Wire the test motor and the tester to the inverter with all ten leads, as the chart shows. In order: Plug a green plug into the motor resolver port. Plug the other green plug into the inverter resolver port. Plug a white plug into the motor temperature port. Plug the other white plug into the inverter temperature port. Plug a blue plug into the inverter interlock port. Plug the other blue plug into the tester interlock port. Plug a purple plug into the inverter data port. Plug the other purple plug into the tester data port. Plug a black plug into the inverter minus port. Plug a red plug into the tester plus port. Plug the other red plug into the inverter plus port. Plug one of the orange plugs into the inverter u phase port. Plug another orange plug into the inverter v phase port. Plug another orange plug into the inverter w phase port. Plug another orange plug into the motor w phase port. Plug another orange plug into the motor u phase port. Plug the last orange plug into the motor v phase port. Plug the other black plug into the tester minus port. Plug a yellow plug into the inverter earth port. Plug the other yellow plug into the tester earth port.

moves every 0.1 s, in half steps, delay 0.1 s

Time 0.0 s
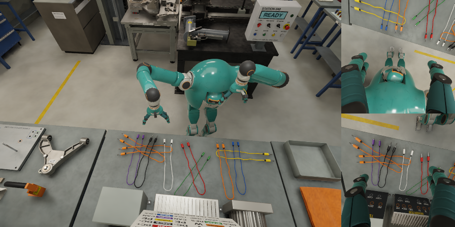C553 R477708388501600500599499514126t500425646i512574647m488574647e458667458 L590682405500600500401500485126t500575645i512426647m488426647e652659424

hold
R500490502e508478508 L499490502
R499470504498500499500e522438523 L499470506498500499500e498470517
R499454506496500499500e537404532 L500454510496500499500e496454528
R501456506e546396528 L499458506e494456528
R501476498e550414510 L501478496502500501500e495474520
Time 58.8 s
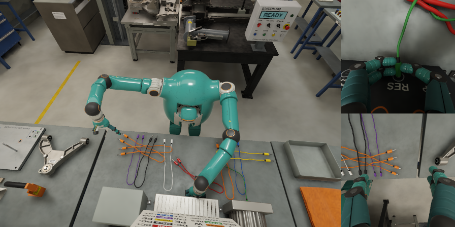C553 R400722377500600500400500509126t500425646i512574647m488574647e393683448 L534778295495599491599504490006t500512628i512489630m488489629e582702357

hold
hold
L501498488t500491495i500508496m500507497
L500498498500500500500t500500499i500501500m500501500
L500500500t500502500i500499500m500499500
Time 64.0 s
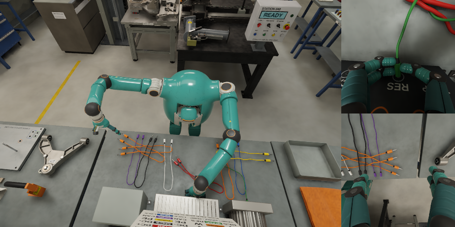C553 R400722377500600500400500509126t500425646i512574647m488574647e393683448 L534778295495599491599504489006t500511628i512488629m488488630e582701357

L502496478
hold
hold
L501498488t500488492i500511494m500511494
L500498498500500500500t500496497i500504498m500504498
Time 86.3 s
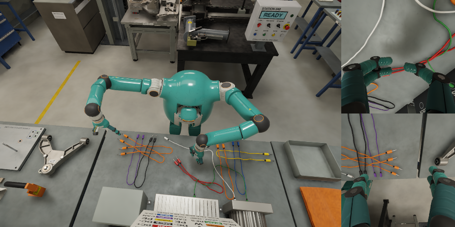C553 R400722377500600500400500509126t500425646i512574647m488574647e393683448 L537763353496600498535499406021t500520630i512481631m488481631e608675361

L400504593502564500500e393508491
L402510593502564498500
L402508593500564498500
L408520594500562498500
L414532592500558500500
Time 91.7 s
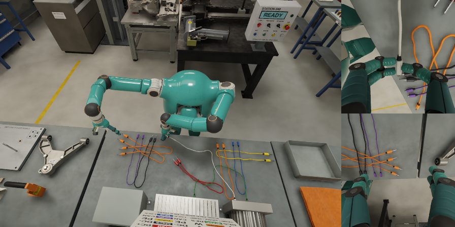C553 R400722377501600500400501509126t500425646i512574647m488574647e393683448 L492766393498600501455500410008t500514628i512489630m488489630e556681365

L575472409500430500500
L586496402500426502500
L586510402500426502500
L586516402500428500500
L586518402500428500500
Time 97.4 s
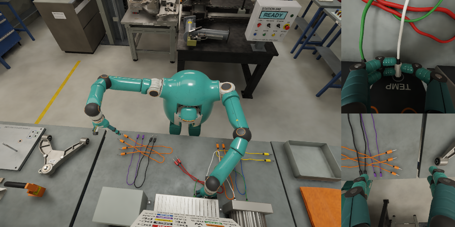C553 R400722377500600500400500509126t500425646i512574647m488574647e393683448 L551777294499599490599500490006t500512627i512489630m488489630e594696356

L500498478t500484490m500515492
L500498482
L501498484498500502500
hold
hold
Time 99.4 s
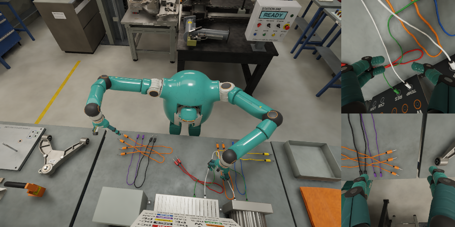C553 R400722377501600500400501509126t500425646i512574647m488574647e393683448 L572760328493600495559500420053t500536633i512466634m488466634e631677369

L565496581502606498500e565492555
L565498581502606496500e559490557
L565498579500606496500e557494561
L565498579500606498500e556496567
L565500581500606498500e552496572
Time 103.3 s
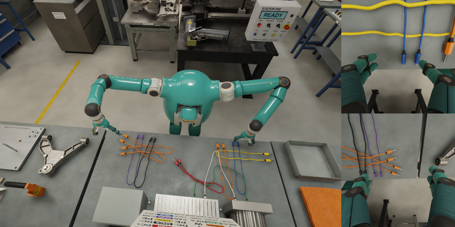C553 R400722377501600500400501509126t500425646i512574647m488574647e393682448 L632776385500600501401500516091t500555645i512446646m488447647e669677435

L518502498
L506500499500502498500
hold
hold
hold
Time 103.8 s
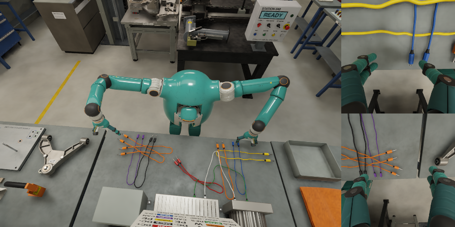C553 R400722377500600500400500509126t500425646i512574647m488574647e393682448 L636776385500600501401500517091t500555645i512446647m488447647e669677437

hold
hold
L500514500
L502526500
L506528499502498502500
L510522499
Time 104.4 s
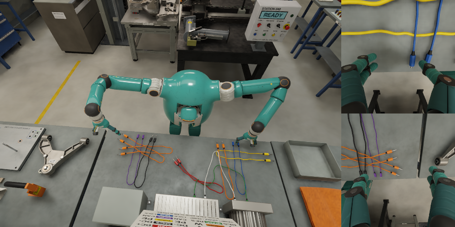C553 R400722377500600500400500509126t500425646i512574647m488574647e393682448 L636780385500600501401500517091t500555645i512446647m488447647e669677434

L516514499
L522504496
L522500496
L520500496
L512500497
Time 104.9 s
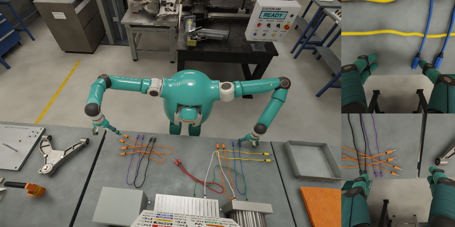C553 R400722377500600500400500509126t500425646i512574647m488574647e393682448 L641782384500600502401499516091t500555645i512446647m488447647e669676433

L504500500
hold
hold
hold
L498488500t500494500i500504500m500504500
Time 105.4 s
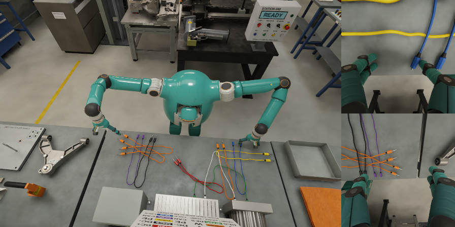C553 R400722377500600500400500509126t500425646i512574647m488574647e393682448 L642782384500600502401499516091t500555645i512446647m488447647e669676434

L494478501t500486495i500512497m500512496e499492512
L488476501i500512496m500512495
L482482504i500513490m500513489
L476488502t500495494i500514486m500513487
L472496504t500488489i500512489m500512490
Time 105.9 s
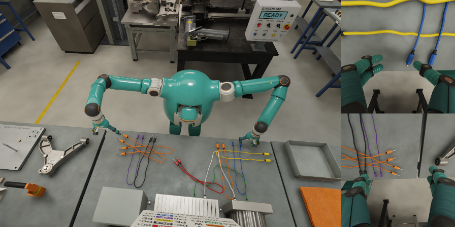C553 R400722377500600500400500509126t500425646i512574647m488574647e393682448 L639778385500600502401500516061t500541640i512462639m488463638e669675436

L470500505i500510494m500511495
L470502505i500509499m500509499
L470502503t500497498i500505500m500506500
L470502503t500497500i500505500m500505500
L470502505t500495500i500505500m500505500
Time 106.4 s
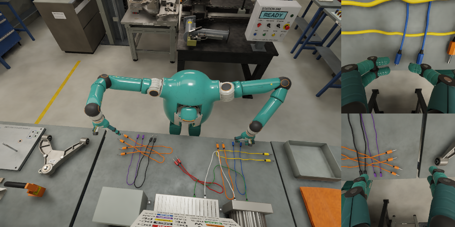C553 R400722377500600500400500509126t500425646i512574647m488574647e393682448 L631778386500600502401500516034t500528629i512477631m488477631e669675432

L472502504t500494500
L472502502
L470502503t500496500
L470502505t500501500
L470502505t500499499i500503499m500502499
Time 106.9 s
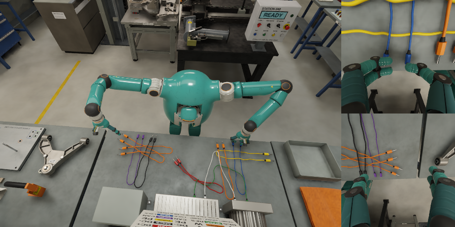C553 R400722377500600500400500509126t500425646i512574647m488574647e393682448 L623778386500600502401500516023t500522630i512481631m488482631e668676426

L474502504t500498500i500500499m500500499
L476502504m500499500
L486502501i500499500
hold
L500500500
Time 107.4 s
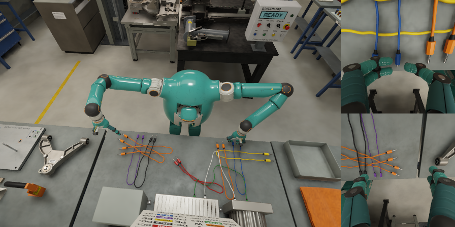C553 R400722377500600500400500509126t500425646i512574647m488574647e393682448 L617779387500600502401500516021t500520630i512482630m488482631e667677420

hold
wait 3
L500512500
L498526500
L498532500502502498500
L498532500
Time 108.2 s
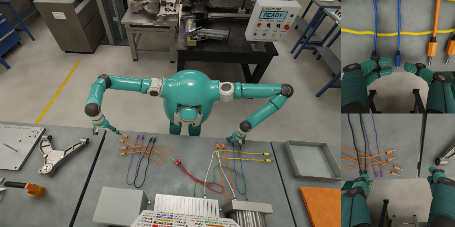C553 R400722377500600500400500509126t500425646i512574647m488574647e393682448 L617781387500600502401500516021t500520630i512482630m488481631e667677418

L500528500500500500500
L500520500
L500510500
L500504500
hold
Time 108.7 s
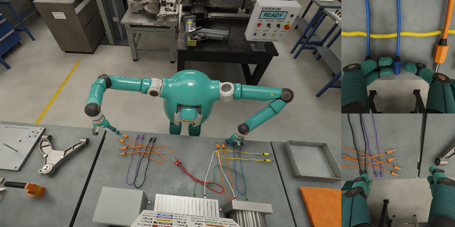C553 R400722377500600500400500509126t500425646i512574647m488574647e393682448 L617788387500600502401500516021t500520630i512482630m488481631e666680412

hold
Lt500495500i500505500m500505500
hold
Lm500505500
Lt500497500i500504501m500505500
Lt500497500i500504500m500505500
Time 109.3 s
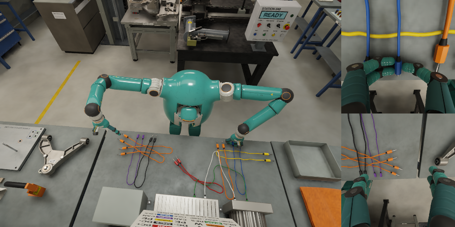C553 R400722377500600500400500509126t500425646i512574647m488574647e393682448 L617788387500600502401500516012t500515630i512486630m488486631e666680412

Lt500502500i500500501m500502500
Lt500498498i500502499m500502498
Lt500495496i500504497m500504497
L500502500t500491494i500506496m500506496
Lt500492496
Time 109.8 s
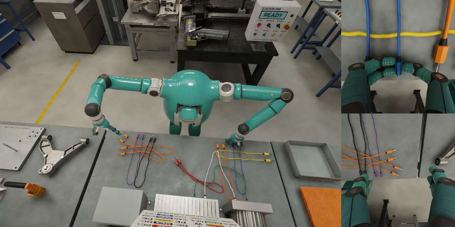C553 R400722377500600500400500509126t500425646i512574647m488574647e393682448 L617788387500600502401500516009t500514628i512488630m488489630e666680412

Li500506497m500506497
hold
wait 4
L500498500
L500494500
L500484498
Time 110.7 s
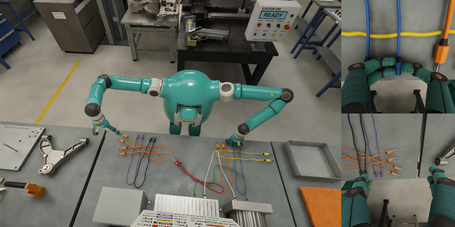C553 R400722377500600500400500509126t500425646i512574647m488574647e393682448 L617788387500600502401500516008t500514628i512488629m488489630e666680412

L500470498
L500462498
L500460496
L500458496
L502460496
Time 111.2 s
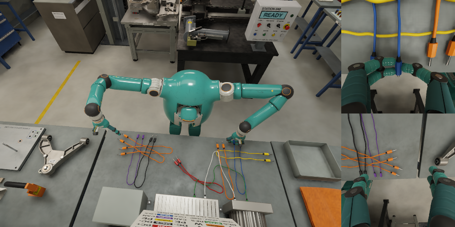C553 R400722377501600500400500509126t500425646i512574647m488574647e393682448 L617780387500600502401500516008t500514628i512488629m488489630e667677418

L502466496
L500470498
L500470496
L499456492500498498500e504508528
Re500502500 L497428488500490500500e512532541
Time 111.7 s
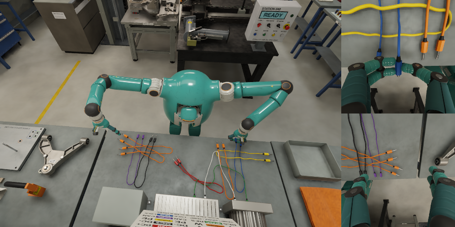C553 R400722377500600500400500509126t500425646i512574647m488574647e393682448 L617770386500600502401500516008t500513628i512488630m488489630e668675425

L491396487500480500500e514548549
L485370485500462502500e509544539
L479358484500448502500e504524518
L476354480500438502500e496496496
L484380479502442500500e492468483
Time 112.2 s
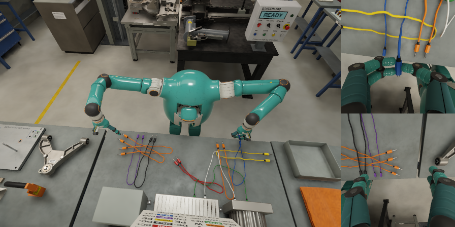C553 R400722377500600500400500509126t500425646i512574647m488574647e393681449 L616749383500600502400500494008t500513628i512488630m488489630e669680432

L488398479502446500500
L486398477500446500500
L486398477500446500500
L486398477500446498500
L486398477500446498500
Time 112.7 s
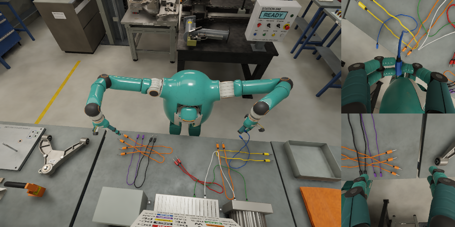C553 R400722377500600500400500509126t500425646i512574647m488574647e393682448 L612719377498600502417500444008t500514628i512488630m488489630e667671426

L484398477500448500500
L486400477500448500500
L486400477500448500500
L486398479500446500500t500494497i500507496m500507497
L486400479500450500500
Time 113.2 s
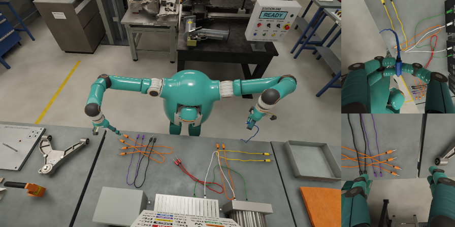C553 R400722377500600500400500509126t500425646i512574647m488574647e393682448 L608691371498600501454500411008t500514628i512488630m488489630e660659418

L486406479500458500500
L488420483500468498500e463450485
L493442489500484498500e470456499
L495464492500494500500e478468504
hold
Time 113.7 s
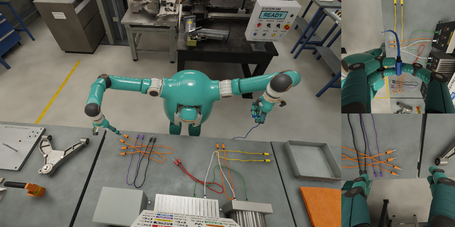C553 R400722377500600500400500509126t500425646i512574647m488574647e393681449 L605668366498600500486500401008t500514628i512488629m488489630e651646413

L500498498
hold
hold
hold
hold
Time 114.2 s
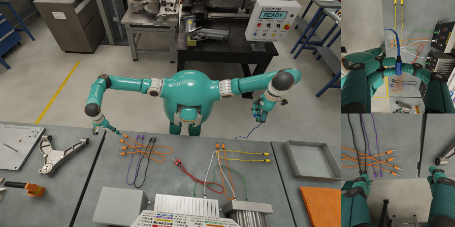C553 R400722377500600500400500509126t500425646i512574647m488574647e393682448 L605666366498600500487500401008t500514628i512488629m488489630e650645413

hold
hold
hold
hold
hold
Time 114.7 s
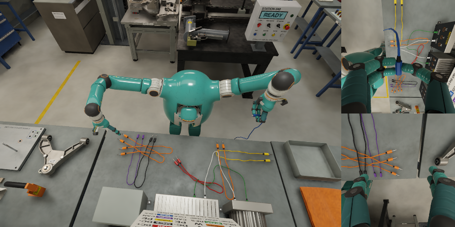C553 R400722377500600500400500509126t500425646i512574647m488574647e393682448 L605666366498600500487500401008t500514628i512488629m488489630e650645413

hold
hold
hold
hold
hold
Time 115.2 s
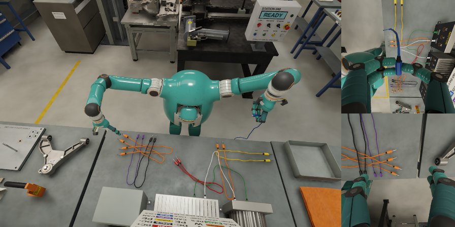C553 R400722377500600500400500509126t500425646i512574647m488574647e393682448 L605666366498600500487500401008t500514628i512488629m488489630e650645413

hold
hold
hold
hold
hold
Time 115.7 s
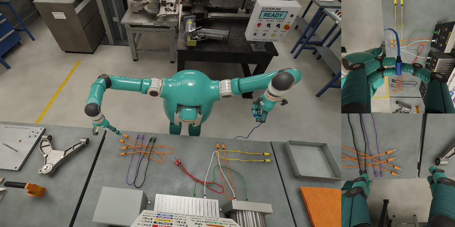C553 R400722377500600500400500509126t500425646i512574647m488574647e393682448 L605666366498600500487500401008t500514628i512488629m488489630e650645413

hold
hold
hold
hold
hold
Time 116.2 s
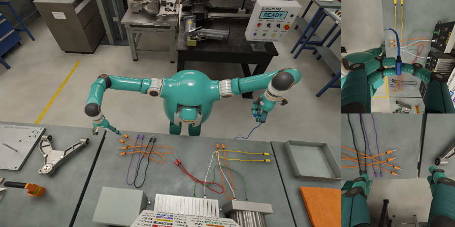C553 R400722377500600500400500509126t500425646i512574647m488574647e393682448 L605666366498600500487500401008t500514628i512488629m488489630e650645413

hold
hold
hold
hold
hold
